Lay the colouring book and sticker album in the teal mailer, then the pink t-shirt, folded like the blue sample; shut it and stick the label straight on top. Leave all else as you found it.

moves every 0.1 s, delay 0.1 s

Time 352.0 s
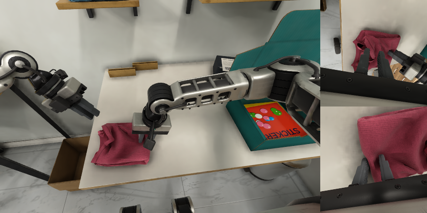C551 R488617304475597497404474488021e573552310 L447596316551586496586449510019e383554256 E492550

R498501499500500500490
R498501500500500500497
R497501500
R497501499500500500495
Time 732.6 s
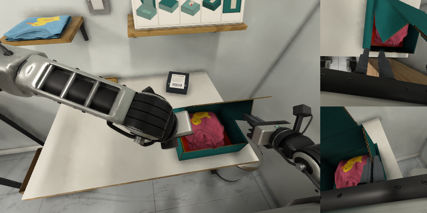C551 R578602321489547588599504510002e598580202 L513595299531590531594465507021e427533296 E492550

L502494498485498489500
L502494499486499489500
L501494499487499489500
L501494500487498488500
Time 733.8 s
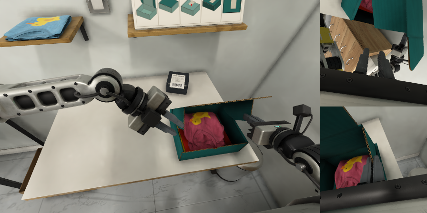C551 R578601321489547588599504510002e598580202 L515586298577563489561434545021e404552282 E492550

L501494503491496485500
L502493504492495485500
L502491505492494485500
L502490505492494485500
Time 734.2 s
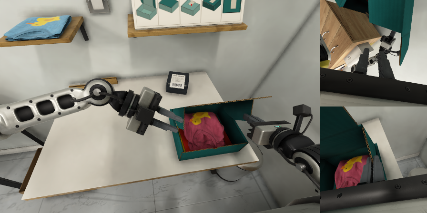C551 R578601321489547588599504510002e598580202 L515584300590542487541430558021e401562275 E492550

L502490505493494485500
L502491506494494485500
L502491506494494486500
L501491505494494487500
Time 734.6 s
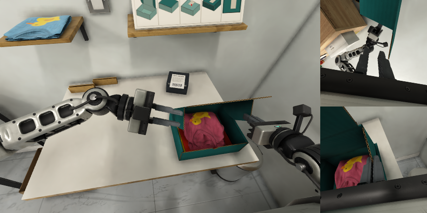C551 R578601321489547588599504510002e598580202 L516579303598519492519430569021e401572268 E492550

L500492505495495488500
L500493504496495490500
L500494504496495491500
L500495504496496492500
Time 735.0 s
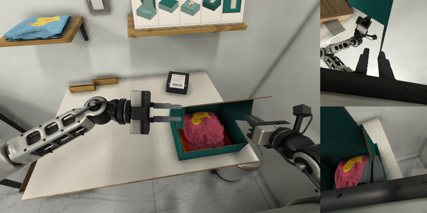C551 R578601321489547588599504510002e598580202 L516576305600501500501434575021e403580261 E492550

L499497504497496493500
L499497503498497494500
L499498502498498496500
hold
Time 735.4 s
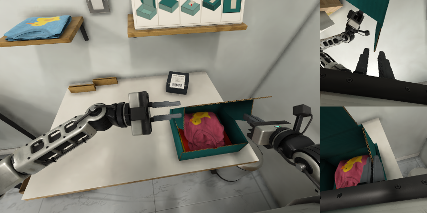C551 R578601321489547588599504510002e598580202 L515574307599489506488438578021e406585256 E492550

hold
hold
L508499500
L515497501501500500500
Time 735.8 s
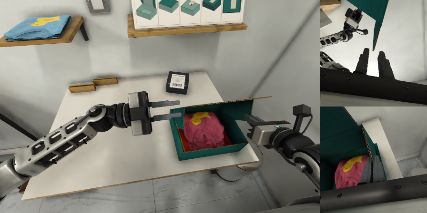C551 R578601321489547588599504510002e598580202 L516574307599489507487439578021e406585256 E492550

L518497501
L517498501501500501500
L517497501
L516497501
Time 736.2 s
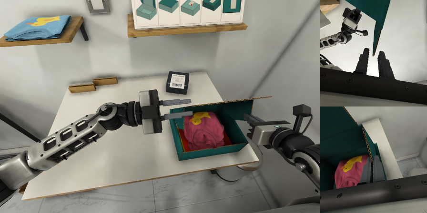C551 R578602321489547588599504510002e598580202 L523572307599489507488438577021e410585260 E492550

L510498501
hold
R500501500
L500500500500500500497
hold
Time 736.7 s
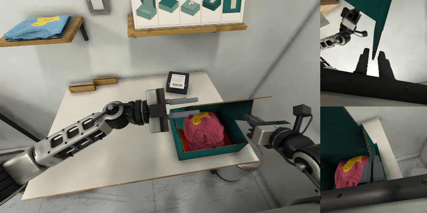C551 R578602321489547588599504510002e598580202 L527572307599489507488438577021e413585263 E492550

L500500500500500500497
hold
L500500500500500500497
hold
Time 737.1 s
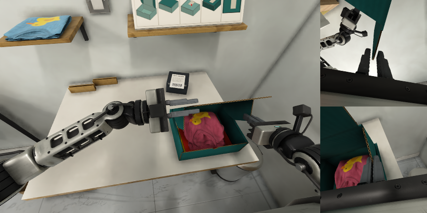C551 R578602321489547588599504510002e598580202 L527572307599489507488438577015e413585263 E492550

L500500500500500500497
hold
L500500500500500500497
hold
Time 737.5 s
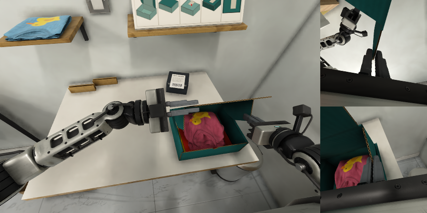C551 R578602321489547588599504510002e598580202 L527572307599489507488438577009e413585263 E492550

L500500500500500500497
hold
hold
R500501500499500500514 L500500500501500500507
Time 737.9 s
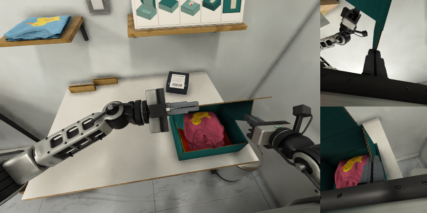C551 R578602321489547588599504510002e598580202 L527572307599489507488438577002e413585263 E492550

hold
L500500500500500500500
hold
hold
hold
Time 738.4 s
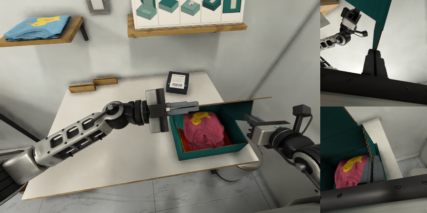C551 R578602321489547588599504510011e598580202 L527572307599489507488437577002e413585263 E492550

R500499499500499500500 L500501500501500500500
R502498497500496500500 L500502500503500501500
R502497495500494500500e515482496 L500503499505500501500
R501496494500494501500e512482495 L501503498507500501500
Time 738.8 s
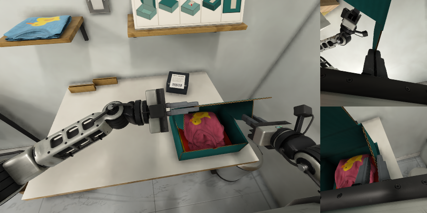C551 R579601320486548587599504514016e602576201 L527572307599489506489435575002e413585263 E492550

R501496492500493500500e514479495 L501504498509500502500
R503495490500491500500e521470495 L501505497510500502500
R504494490500489500500e526461499 L501506497511500502500
R505495493499488499500e526461504 L501506497512500502500
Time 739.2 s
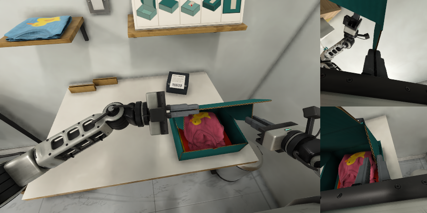C551 R579600317477548585597505524016e608568200 L527573306599491505490427567002e413586263 E492550

R508497496498489498500e517473505 L501506498513500502500
R512497497496490497500e508487504 L500506498513500502500
R514497497495491496497e504496504 L500507497514500502500
R513498498494490496500e503502505 L500508496514500502500
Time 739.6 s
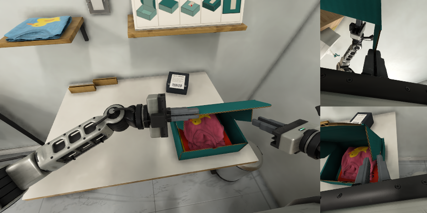C551 R583598314465551578592503540016e616556202 L527576304600492503492416553003e414588261 E492550

R511499500494490496497e503506508 L501509496515500503500
R509498501495490495500e503507511 L501511494516500503500
R508499502494491495497e504508514 L501513493517499503500
R507499504494491496500e506507517 L501514494517499503500
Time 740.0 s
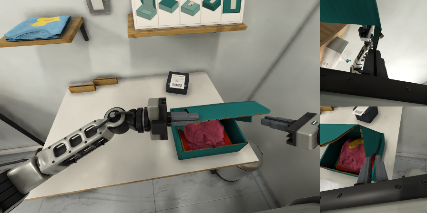C551 R588597314457561566584500555004e617558207 L528580301600496501496405530003e415590258 E492550

R505499505495491496497e507506519 L501514494517500503500
R504499506495491495500e507506520 L501514495517500503500
R503499506495492496500e506506519 L501514495517500503500
R502499505496494497500e504504516 L501514496517500503500
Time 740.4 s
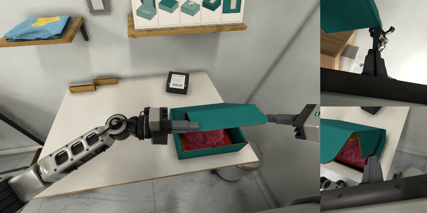C551 R591596316453569556577500564000e620560213 L528585299600499501499400508003e415591255 E492550

R501500503498496498500e503501510 L501514497517500503500
L500514497517500502500
L500514497516500502500
L500514498516499503500
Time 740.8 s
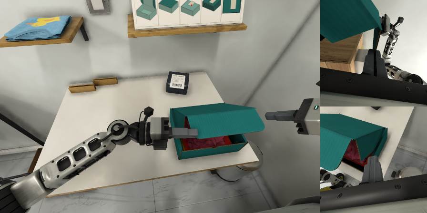C551 R591596317452572550572500569000e621561218 L528592297600503501503402479002e417594251 E492550

L500510499513499502500
L500505500507500501500
hold
hold
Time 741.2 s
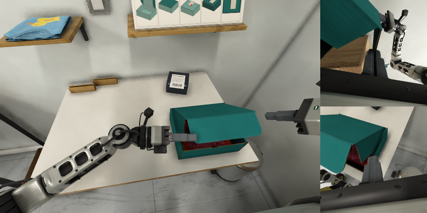C551 R591596317452572550572500569000e621561218 L528596296600505501505406465002e417595250 E492550

L500502500503499501504
L501505499507499501500
L501509499511499501500
L500511499514499502500
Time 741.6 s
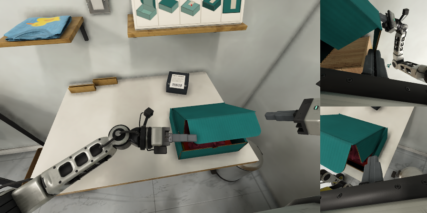C551 R591596317452572550572500569000e621561217 L528597296600506502506408461002e417595250 E492550

L500512500515499502500
L500512501516500502500
L500513501517500503500
L500513501516500503500
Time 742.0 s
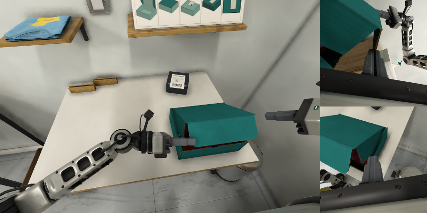C551 R591596317452572550572500569000e621561217 L528602296600508504509419442002e419597247 E492550

L500512502516500503500
L500512503517500503500
L500512503516500503500
L500512503516500503500
